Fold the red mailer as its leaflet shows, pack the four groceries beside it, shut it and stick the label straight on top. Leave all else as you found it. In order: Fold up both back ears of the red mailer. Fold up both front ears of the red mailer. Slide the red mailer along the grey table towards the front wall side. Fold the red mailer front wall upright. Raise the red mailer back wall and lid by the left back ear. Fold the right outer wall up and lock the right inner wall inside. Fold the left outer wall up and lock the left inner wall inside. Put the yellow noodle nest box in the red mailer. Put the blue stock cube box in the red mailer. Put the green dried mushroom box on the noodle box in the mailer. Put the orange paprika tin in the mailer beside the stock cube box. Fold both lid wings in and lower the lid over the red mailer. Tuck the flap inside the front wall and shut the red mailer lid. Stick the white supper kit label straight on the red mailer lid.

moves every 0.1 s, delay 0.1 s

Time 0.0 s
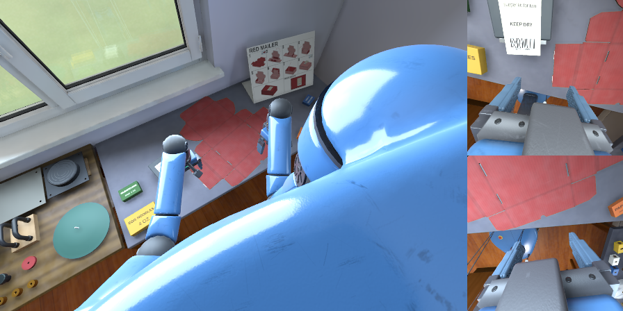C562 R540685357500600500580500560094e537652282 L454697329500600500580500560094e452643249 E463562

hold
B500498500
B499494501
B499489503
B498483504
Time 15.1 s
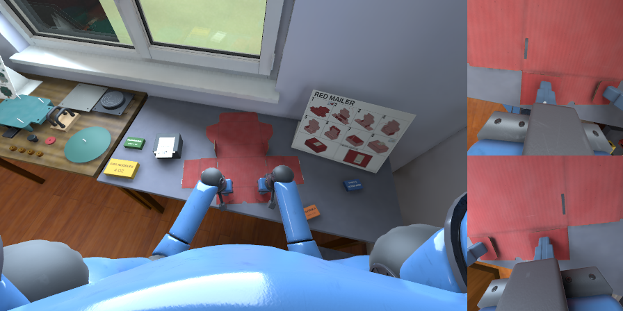C559 R534712327481598511598519506000e555653241 L492713325518597513598481501000e448653245 E498559

R521469501500502500500 L479469499500498500500
R526472500500503500500 L474472499500497500500
R517469500500496500500 L483469499500504500500
R503467499501486500540 L497467501500513500540
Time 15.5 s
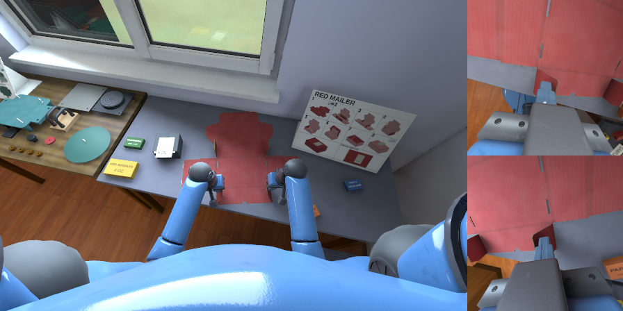C559 R542701327481597511598519504000e555653241 L484701325518597513598481503000e447653243 E498559

R495480492502483497540 L509480513499517502540
R493495484504483494540 L514497524499517504540
R493503480506484493540 L516505528499517505540
R493503479506484493534 L517506528500517506540
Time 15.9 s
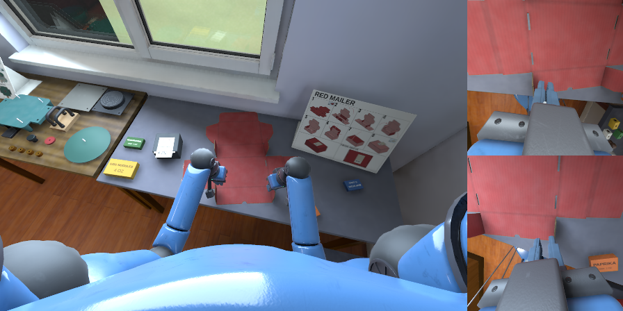C560 R540694321485598513594511532031e555652235 L489695333517598507596485476020e452652255 E498559

R493502478506484493500 L516506527500516505540
R492503479506484493500 L515508527500516505540
R492503480506484493500 L513512527500517505540
R493503480506484493500 L511517525499517505530
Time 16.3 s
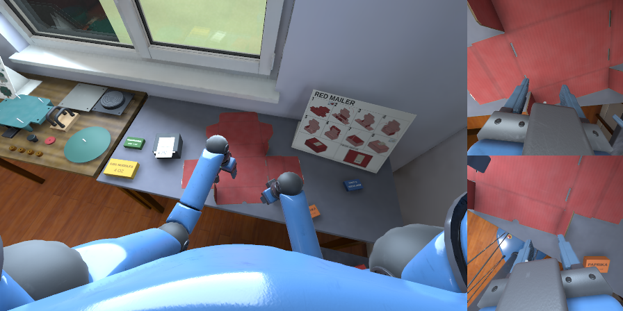C559 R536696312492598519584497554050e560650225 L495700346510599503587493452078e459648270 E498559

R493503479506483493500 L508522522499516505500
R493503479506484493500 L505525518500516505500
R492503479506484493500 L502527516500516505500
R492503479506484494500 L501526514500515504500
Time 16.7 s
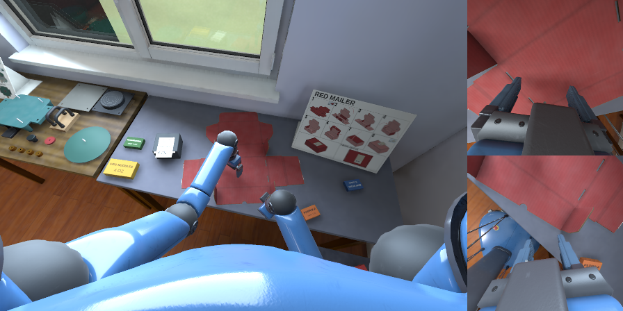C559 R533697303497596526566482573050e569646216 L498711354502600500573498432094e464642282 E498559

R493505480506484494500 L501521509500509502500
R493508482506484493500 L500515503500503501500
R492512484506484493500 L500512500
R493516487506484493500 L500512498
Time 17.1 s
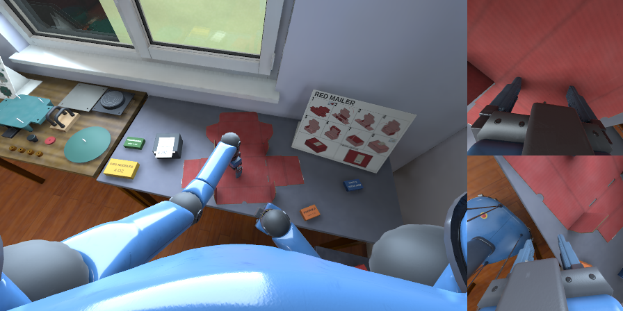C559 R530700296500594535544469584050e582643215 L498716358500600500567500426093e467639287 E498559

R494520493506484493500 L500513492
R496522499506484493500 L500513484
R497522501505484494500 L500513474
R497521501505484494500 L500513465
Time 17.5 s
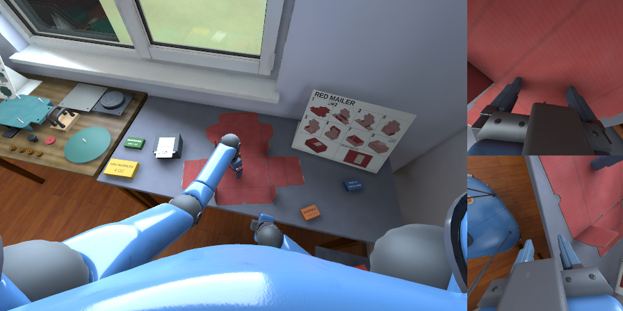C560 R528710293500590543519458589050e589641218 L499716353501600501567500426093e466641282 E498559

R497520500506483493500 L500513461
R500495499499503501500 L500499500500500500500
R502487500
hold
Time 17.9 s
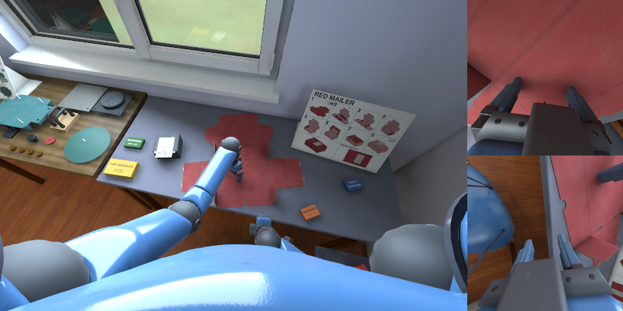C559 R528711293500590544515456589050e589641219 L499716352500600500567500426094e465642281 E498559

hold
hold
R500502500501498499500 L500502500
R500505500502496499500 L500505499
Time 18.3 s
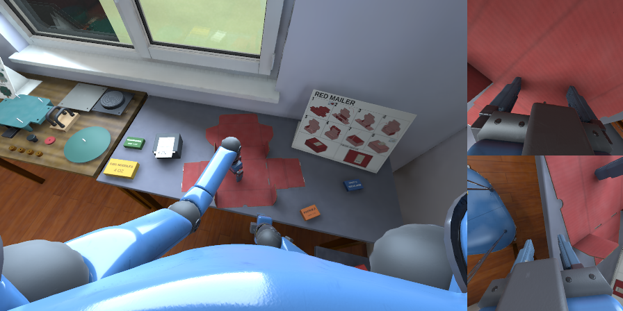C559 R528711293500589545514456589050e590641219 L499716352500600500567500426094e465642281 E498559

R499507500502494498500 L500506494
R500508500502493497500 L500506488
R500509501503492497500 L500506480
R500509500503492497500 L500506474
